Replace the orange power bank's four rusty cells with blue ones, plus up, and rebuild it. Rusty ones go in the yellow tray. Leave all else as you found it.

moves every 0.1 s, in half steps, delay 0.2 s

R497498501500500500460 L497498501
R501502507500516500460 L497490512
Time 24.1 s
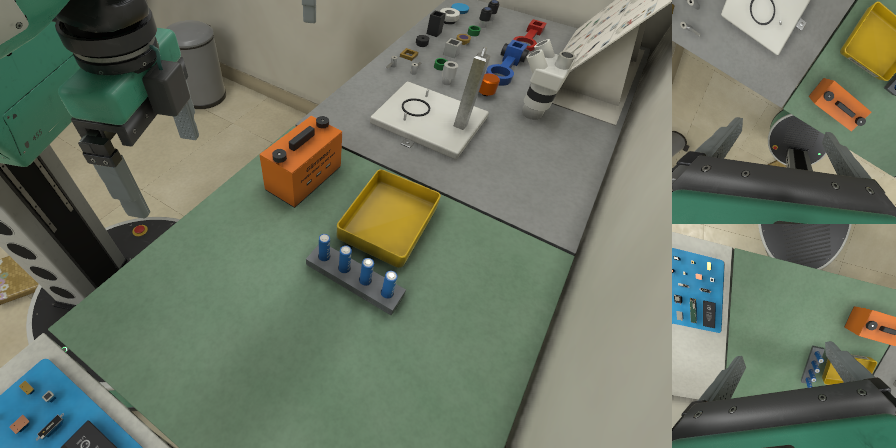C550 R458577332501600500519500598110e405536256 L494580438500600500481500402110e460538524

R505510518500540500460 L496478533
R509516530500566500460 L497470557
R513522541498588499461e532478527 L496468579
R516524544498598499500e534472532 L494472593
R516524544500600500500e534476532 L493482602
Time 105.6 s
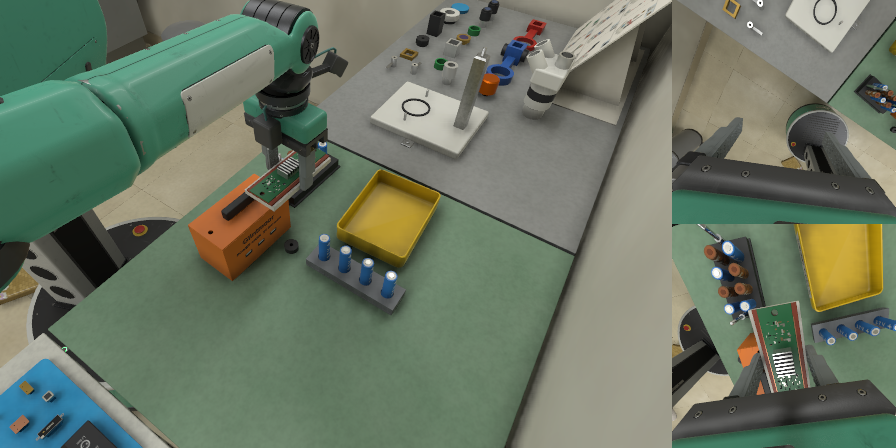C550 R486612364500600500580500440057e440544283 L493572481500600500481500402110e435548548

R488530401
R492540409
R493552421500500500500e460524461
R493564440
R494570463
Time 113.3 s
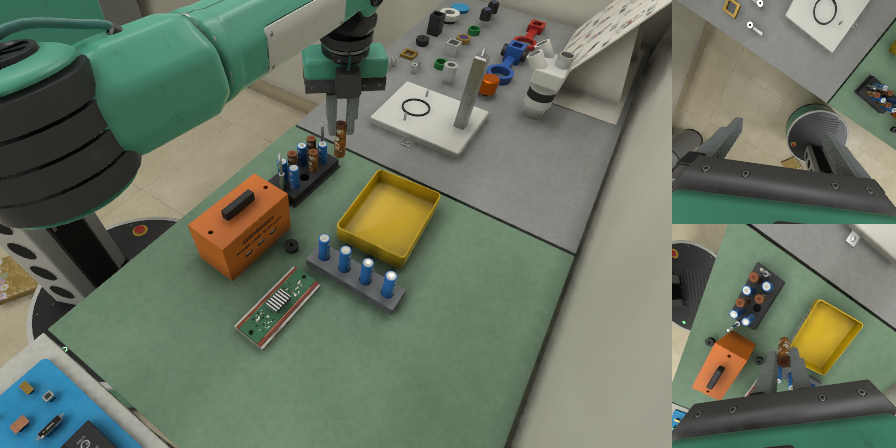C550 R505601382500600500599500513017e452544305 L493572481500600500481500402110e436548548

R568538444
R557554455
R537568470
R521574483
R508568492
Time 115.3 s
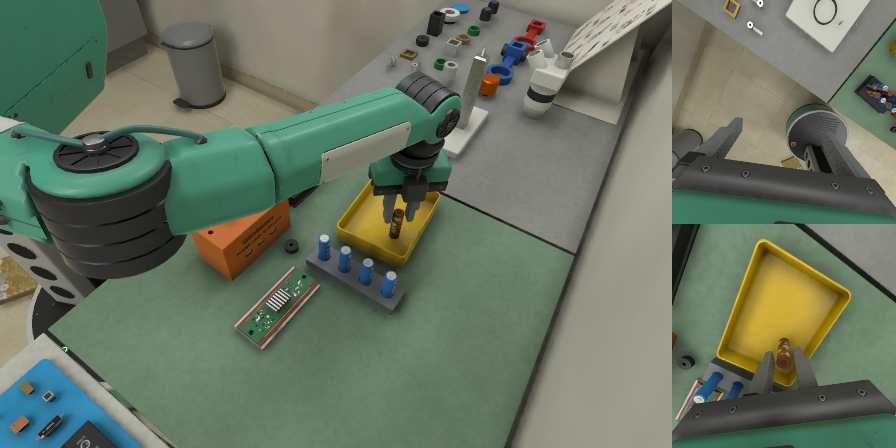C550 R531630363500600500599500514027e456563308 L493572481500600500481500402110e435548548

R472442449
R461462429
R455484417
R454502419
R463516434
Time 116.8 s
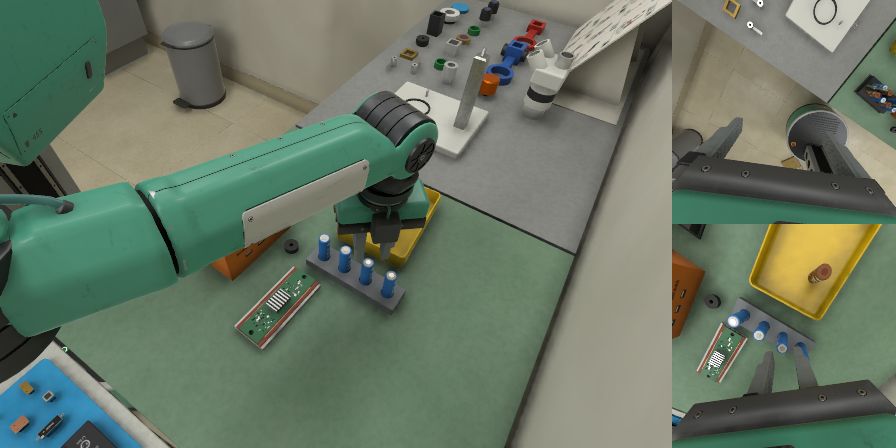C550 R517623338500600500599500513027e442557283 L493572481500600500481500402110e435548549

R498520499
R498506499
hold
R496498498500500500482
hold
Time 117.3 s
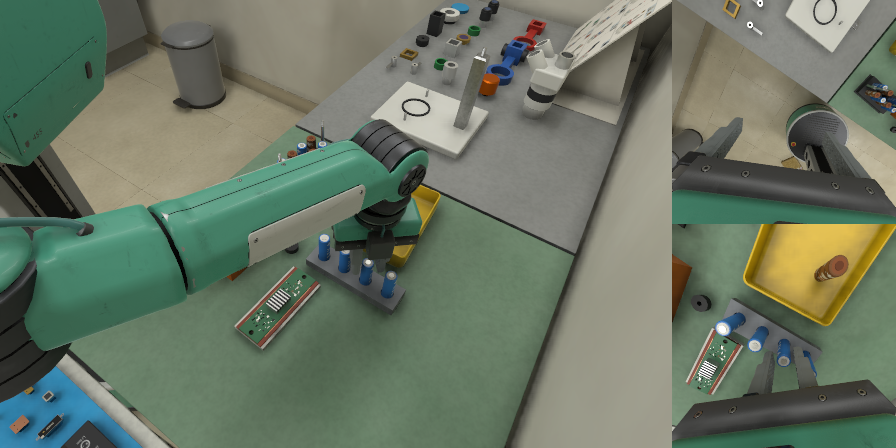C550 R517631338500600500599500513027e442561283 L493572481500600500481500402110e435548549

hold
hold
hold
hold
R498476499
R498452499e497474501
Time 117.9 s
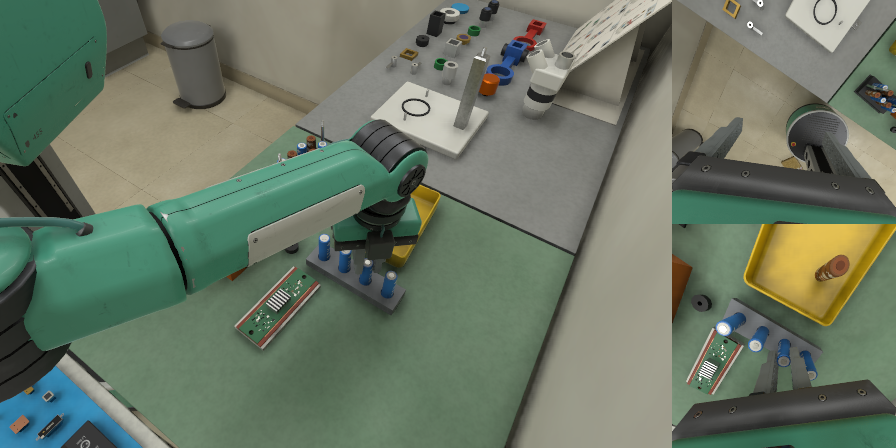C550 R517631338500600500599500513017e442561283 L493572481500600500481500402110e435548549

R497432501e498464504
R496422505e497466503
R489424519e500466509
R480432537
R468454558
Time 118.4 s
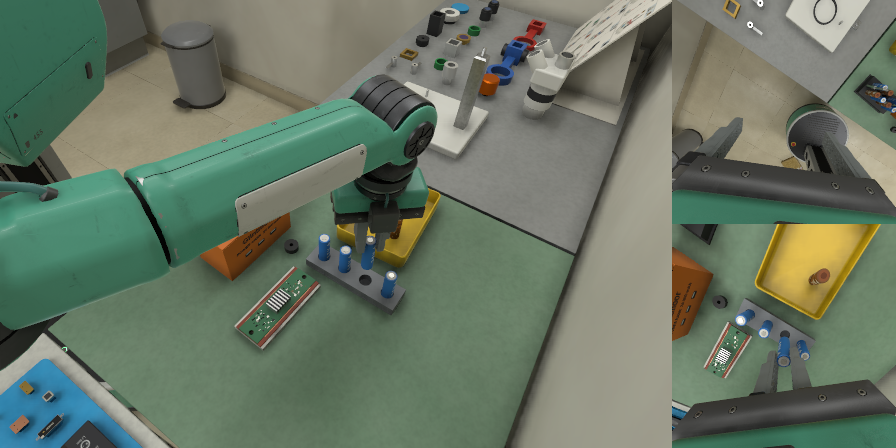C550 R516615339500600500599500513017e441554282 L493572481500600500481500402110e435548549

R460476576
R455490588
R455498588
R456502586
R456502586
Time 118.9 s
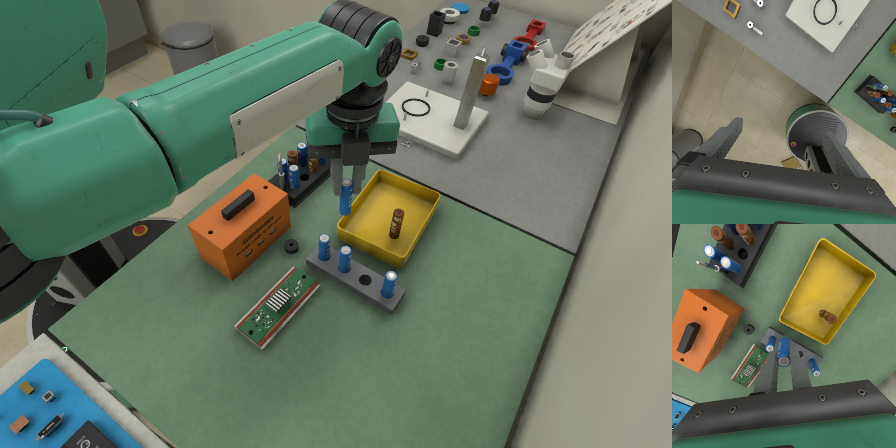C550 R507607359500600500599500514017e444548288 L493572481500600500481500402110e435548548

R454502585e523490547
R454502585
R457506584
R461510575
R470516554
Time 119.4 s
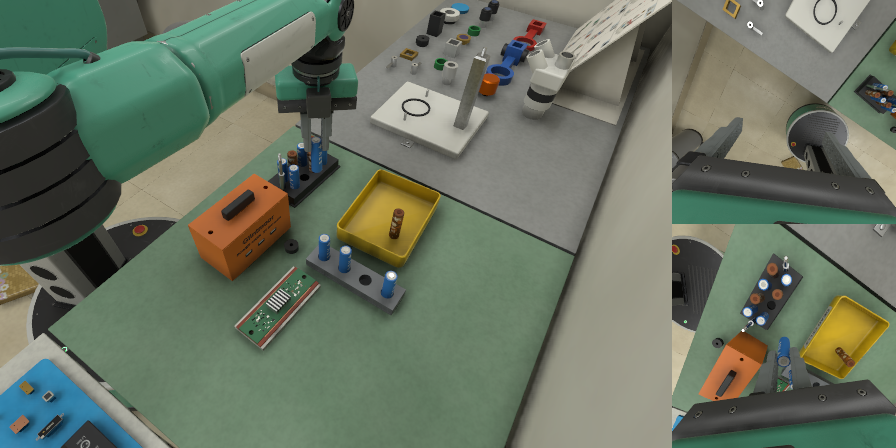C550 R495608383500600500599500513017e450545299 L493572481500600500481500402110e436548548

R481520533
R490514513
hold
hold
hold
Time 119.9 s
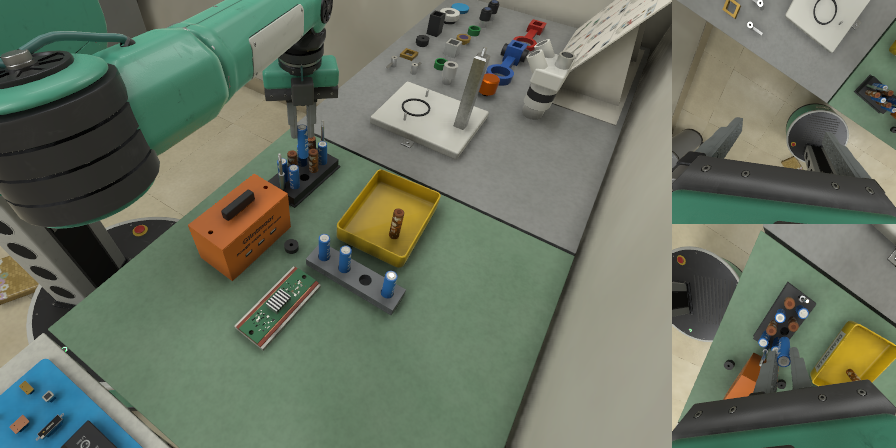C550 R489613394500600500599500513017e454547308 L493572481500600500481500402110e436548548

R498516499
R498536499
R498548499
R498548499501498498500
R498536499
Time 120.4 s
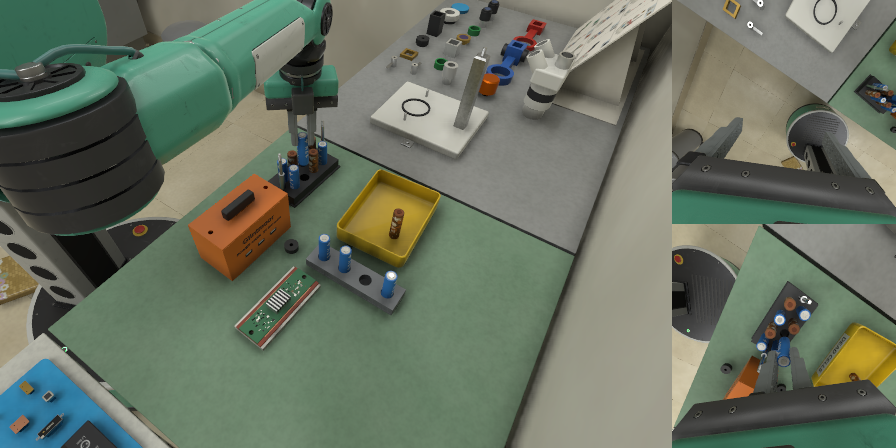C550 R490618394500600500599500513017e454549308 L493572481500600500481500402110e436548548

R496524498
R496518498
R498518499
R498520499
R498522499
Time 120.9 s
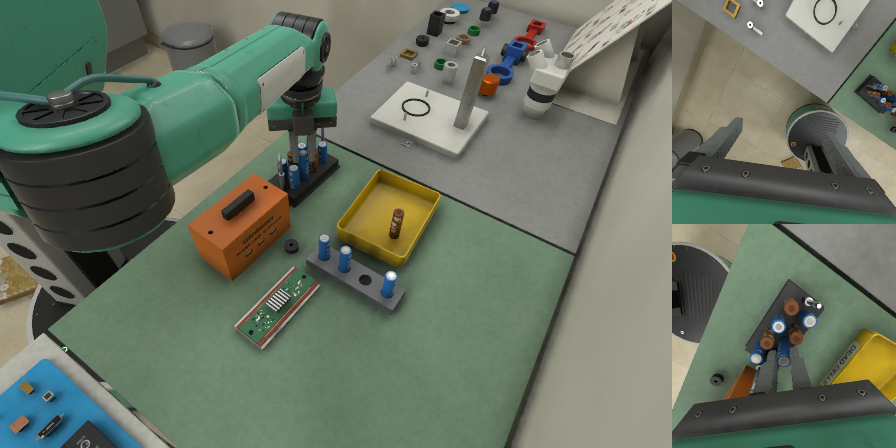C550 R490627394500600500599500514017e455554308 L493572481500600500481500402110e436548548

R498514499
hold
hold
R496498498500500500510
R496498498500500500505
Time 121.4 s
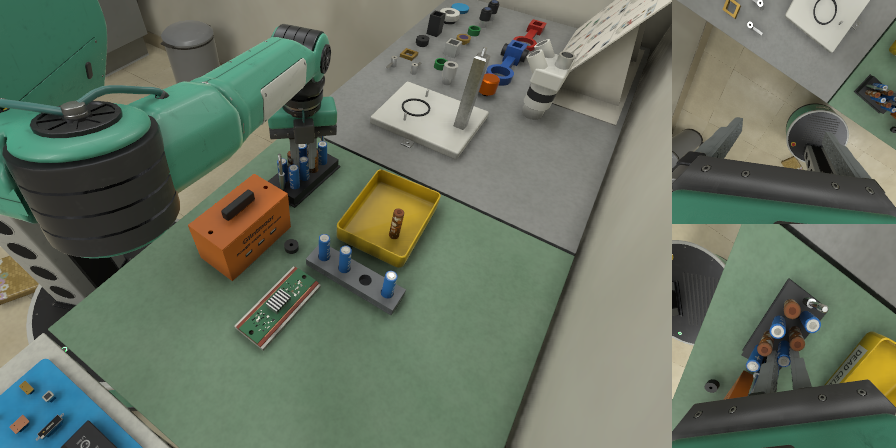C550 R490631394500600500599500514017e456557309 L493572481500600500481500402110e436548548

hold
hold
R498490499
R498474499
R496456500
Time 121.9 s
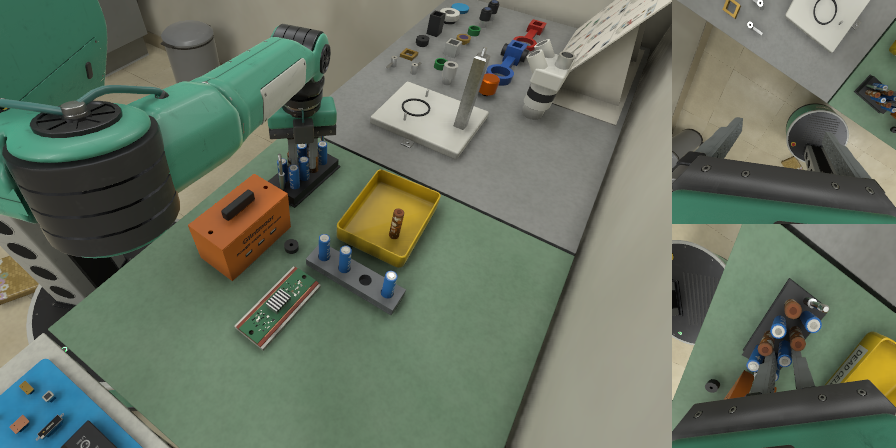C550 R489631394500600500599500514022e455557309 L493572481500600500481500402110e436548548

R492446503e497468503
R486456507
R479476513
R476498516
R479512513
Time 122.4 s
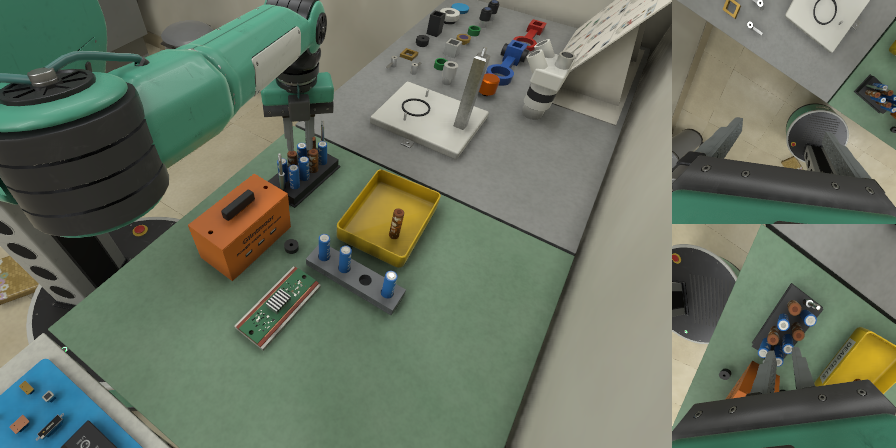C550 R487620396500600500599500514022e455551309 L493572481500600500481500402110e436548548

R486516507
R492508503
hold
hold
R499498497
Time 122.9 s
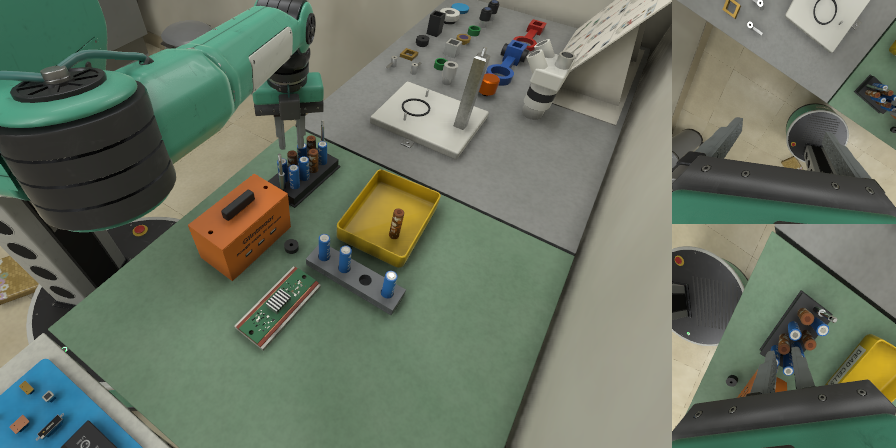C550 R484623398500600500599500514022e455551311 L493572481500600500481500402110e436548548

R499508497
R498524499
R498534499
R498534499
R498526499
hold
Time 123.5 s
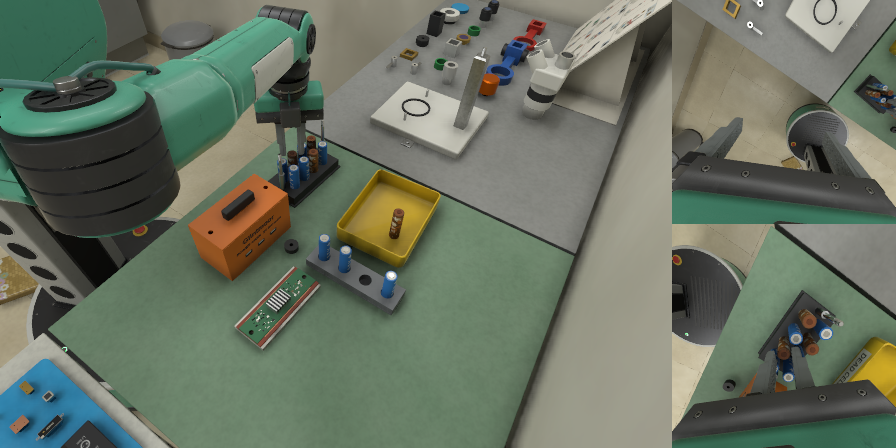C550 R484626398500600500599500514022e456554311 L493572481500600500481500402110e436548548

hold
R496498498500500500487
hold
hold
hold
